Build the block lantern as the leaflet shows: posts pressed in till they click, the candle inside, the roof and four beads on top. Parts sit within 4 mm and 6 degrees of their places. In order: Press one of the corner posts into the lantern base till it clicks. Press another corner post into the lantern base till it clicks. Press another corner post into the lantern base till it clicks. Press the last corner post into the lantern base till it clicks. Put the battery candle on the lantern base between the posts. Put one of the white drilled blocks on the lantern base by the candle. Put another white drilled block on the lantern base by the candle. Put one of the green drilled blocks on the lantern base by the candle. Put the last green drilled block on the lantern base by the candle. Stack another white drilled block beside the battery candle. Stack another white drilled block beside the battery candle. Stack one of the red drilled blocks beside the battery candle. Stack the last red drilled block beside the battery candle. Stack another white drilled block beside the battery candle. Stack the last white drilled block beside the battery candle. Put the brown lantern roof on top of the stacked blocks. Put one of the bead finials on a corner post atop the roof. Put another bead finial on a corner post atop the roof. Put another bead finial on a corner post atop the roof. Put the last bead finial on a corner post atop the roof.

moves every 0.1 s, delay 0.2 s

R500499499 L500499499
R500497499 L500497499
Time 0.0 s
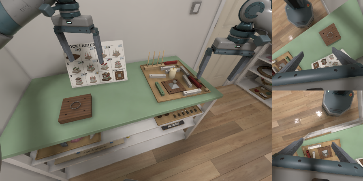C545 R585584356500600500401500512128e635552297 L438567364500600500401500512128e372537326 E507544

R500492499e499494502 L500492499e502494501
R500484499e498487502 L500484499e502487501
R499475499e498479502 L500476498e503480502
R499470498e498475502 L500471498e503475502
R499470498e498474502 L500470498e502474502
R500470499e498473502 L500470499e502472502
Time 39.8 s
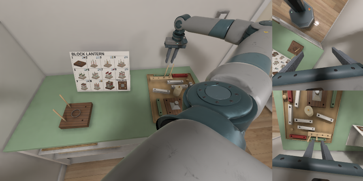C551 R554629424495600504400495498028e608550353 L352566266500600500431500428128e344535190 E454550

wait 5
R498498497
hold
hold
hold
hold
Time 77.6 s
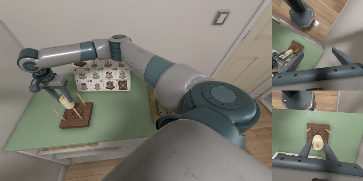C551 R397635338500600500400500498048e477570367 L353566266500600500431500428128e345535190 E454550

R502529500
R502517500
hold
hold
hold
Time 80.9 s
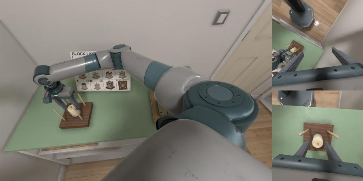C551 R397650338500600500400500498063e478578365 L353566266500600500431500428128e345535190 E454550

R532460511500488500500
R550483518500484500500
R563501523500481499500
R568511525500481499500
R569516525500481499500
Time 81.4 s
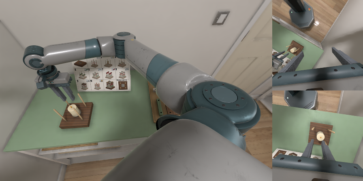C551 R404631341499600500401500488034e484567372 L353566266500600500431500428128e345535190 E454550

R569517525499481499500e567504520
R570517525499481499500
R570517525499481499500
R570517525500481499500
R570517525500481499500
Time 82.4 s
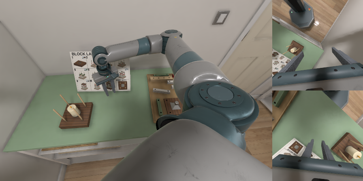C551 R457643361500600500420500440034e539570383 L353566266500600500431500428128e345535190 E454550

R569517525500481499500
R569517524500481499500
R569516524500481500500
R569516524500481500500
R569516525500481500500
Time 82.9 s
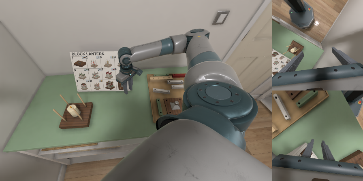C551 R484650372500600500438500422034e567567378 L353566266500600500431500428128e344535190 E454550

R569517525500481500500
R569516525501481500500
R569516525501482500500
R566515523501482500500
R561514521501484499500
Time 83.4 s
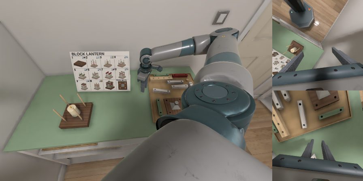C551 R510657382500600499460499408034e589562368 L353566266500600500431500428128e344535190 E454550

R551512517500486499500
R538508513500490500500
R524505508500493500500
R513502504
hold
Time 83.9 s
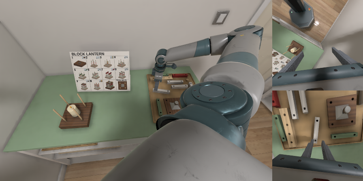C551 R533663390500600499480499402034e601556360 L353566266500600500431500428128e344535190 E454550

hold
hold
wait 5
R498498498
hold
hold
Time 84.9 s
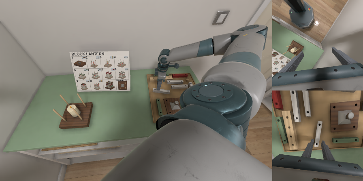C551 R536664392500600500484500401034e603556358 L353566266500600500431500428128e344535190 E454550

hold
hold
R498509500
R497518501501500500500
R498525501
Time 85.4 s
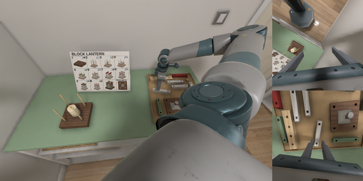C551 R535663391500600500484500401034e603556359 L353566266500600500431500428128e344535190 E454550

R499524500
R500517500
hold
R500502499
R500499499500500500465
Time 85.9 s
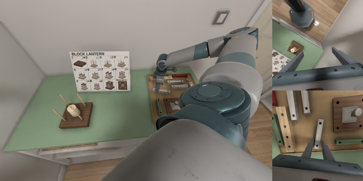C551 R535672392501600500484500401034e600559361 L353566266500600500431500428128e344535190 E454550

hold
hold
hold
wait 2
R500488499
R498477498
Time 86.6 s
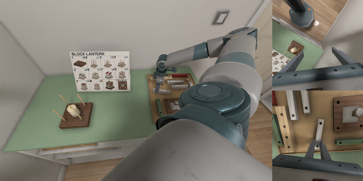C551 R535672392501600500484500401021e599559361 L353566266500600500431500428128e344535190 E454550

R491462495
R480455491500498500500
R463456485
R448464479500497500500
R437471475500497500500
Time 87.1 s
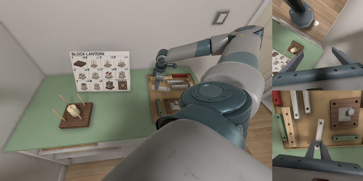C551 R531661391500600500484500401021e601557360 L353566266500600500431500428128e344535190 E454550

R432474474500496500500e459512529
R431474474
R431474474500497500500
R432474473500497500500
R432474473500496500500
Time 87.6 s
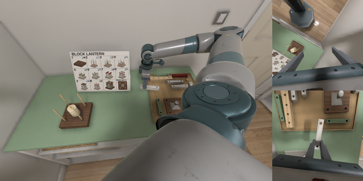C551 R507650382500600500489501401021e590560368 L353566266500600499431500428128e344535190 E454550

R431475473500496500500
R431474473
R431475473499497500500e426504521
R431474473500497500500e425499518
R431475473500496500500
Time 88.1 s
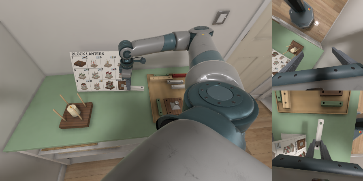C551 R480641371501600500493500400021e566564378 L353565266500600500431500428128e344535190 E454550

R431476473500496501500
R430478473500497501500
R430480473500497501500
R429483472500497500500
R429485472500497500500e421496492
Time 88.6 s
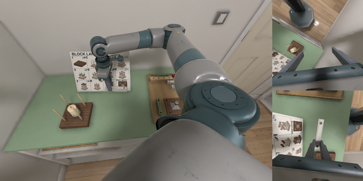C551 R452632361501600500498500400021e537564384 L353566266500600500431500428128e345535190 E454550

R429488472500497500500e420494487
R429490472500497501500
R429492472500496501500
R429495472
R428497472501496501500
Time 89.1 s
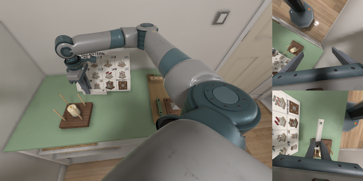C551 R424627351501600499502499400021e506562381 L353566266500600500431500428128e345535190 E454550

R429498473
R433499475501497501500
R440499477500497502500e443498465
R454499482e458497472
R468499488
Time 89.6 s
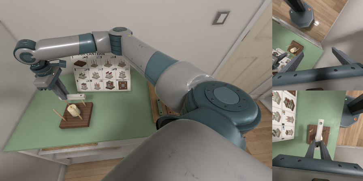C551 R396626340502600500506500400021e479562369 L353566266500600500431500428128e345535190 E454550

R483500494
hold
R498499499
hold
hold
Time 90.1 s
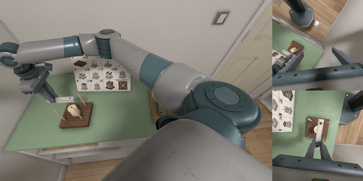C551 R386626336500600500508500400021e467561361 L353566266500600500431500428128e345535190 E454550

hold
hold
R502499500500500499500
hold
hold
hold
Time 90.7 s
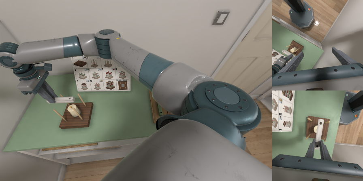C551 R385626336500600500508499400021e467561361 L353566266500600500431500428128e345535190 E454550

hold
hold
R502499501
R504499501
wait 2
R502499500
hold
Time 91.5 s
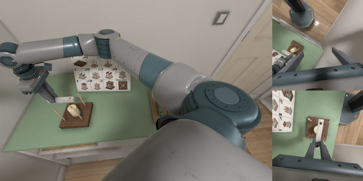C551 R386626336501600500508500400021e467561361 L353566266500600500431500428128e345535190 E454550

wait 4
R505500491500499501500
R509500481
R512501472501499501500
R513502470500499501500
R510505477
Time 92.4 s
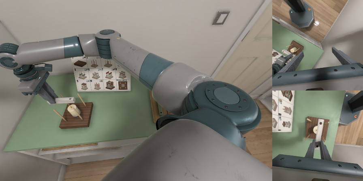C551 R387626334500600500508500400021e467561361 L353566266500600500431500428128e345535190 E454550

R507508486
R504509494500500500500
R503509498
R502506499
hold
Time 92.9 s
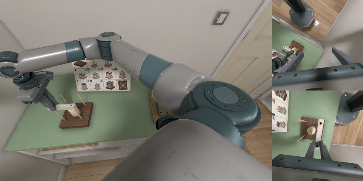C551 R390629326500600500509500400021e468564361 L353566266500600500431500428128e345535190 E454550

hold
hold
R501509500
R501519500
R501533499
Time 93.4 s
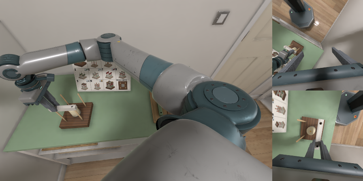C551 R390631326500600500509500400021e468565361 L353566266500600500431500428128e345535190 E454550

R501543499e499522495
R502550499
R502553499
R501551500500501501500
R502547500
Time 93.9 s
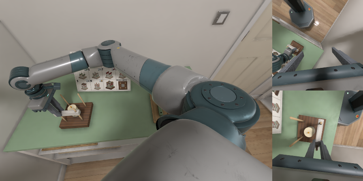C551 R390645325500600500509500400021e468571360 L353566266500600500431500428128e345535190 E454550

R501538500
R502529500
R501520499
R501514500
R501508499
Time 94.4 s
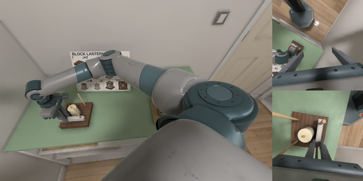C551 R390662325500600500508500400021e468582357 L353566266500600500431500428128e345535190 E454550

hold
hold
hold
R502500500500500500514
R501500500500500500507
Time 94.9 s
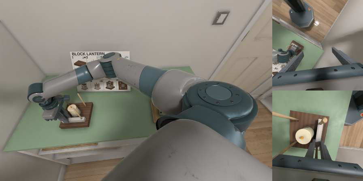C551 R390665325500600501509501400021e468584356 L353566266500600500431500428128e345535190 E454550

hold
R501499500
R501497500
R502489500
R502478500
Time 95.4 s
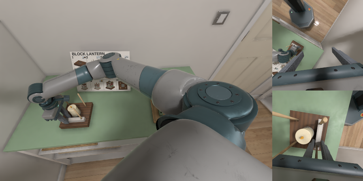C551 R390665325500600501509501400028e468584356 L353566266500600500431500428128e345535190 E454550

R501461500e500478507
R501447500e498470508
R501435500e497464508
R502429500e498461508
R506427502e501460509
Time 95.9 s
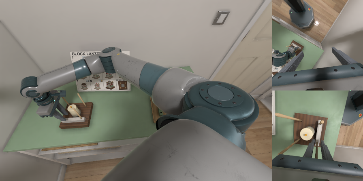C551 R390653325499600501509501400028e468578358 L353566266500600500431500428128e345535190 E454550

R514431506500500500507e507463512
R532450512e524475521
R550470520e540485529
R564488525
R569495528
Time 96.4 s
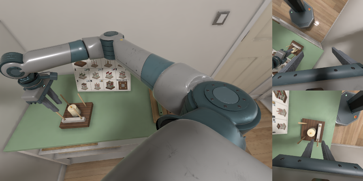C551 R395628328499600501509501400035e471564363 L353566266500600500431500428128e345535190 E454550

R572498528
R572499528
R573500528
R573501528
R573503528
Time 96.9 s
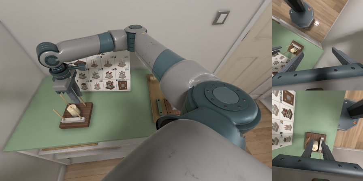C551 R421626338498600501509501400035e494562376 L353565266500600500431500428128e345535190 E454550

R572504528e575498513
R572506528
R571507528
R571510527499501499500
R570512527
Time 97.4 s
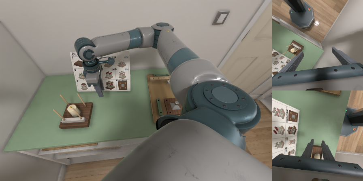C551 R448627350499600501509501400035e524563384 L353566266500600500431500428128e345535190 E454550

R570514527
R570516527500500499500
R569517527
R569518526
R568519526
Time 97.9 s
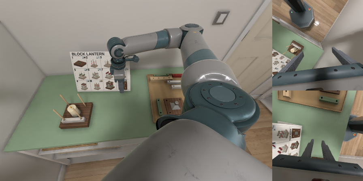C551 R475633361499600500508500400035e556563381 L353566266500600500431500428128e344535190 E454550

R568519526
R569520526
R569520526
R569520526
R568519527
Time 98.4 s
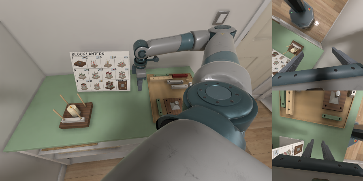C551 R502641372499600499508500400035e584560371 L353566266500600500431500428128e344535190 E454550

R568519527
R568519527
R568519526501500499500e532486472
R569519526e528489474
R568519526e524491476
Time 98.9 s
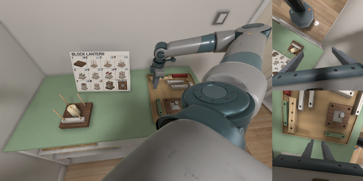C551 R528649383500600499508499400035e603554358 L353566266500600500431500428128e344535190 E454550

R568519526
R568519526
R568519526
R562517524
R555515521501501499500
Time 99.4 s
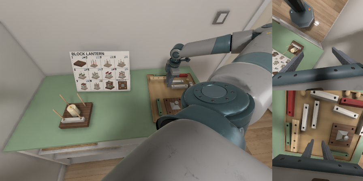C551 R555657394500600499508499400035e613549348 L353565266500600500431500428128e344535190 E454550

R542511515
R530507511
R517503506
hold
hold
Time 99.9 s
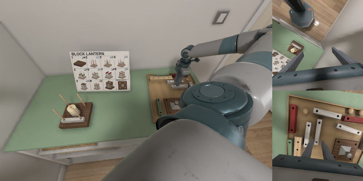C551 R573662401501600500507500400035e615547345 L352565266500600500431500428128e344535190 E454550

R501499499500500500500
hold
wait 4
R499499498
R497499497
hold
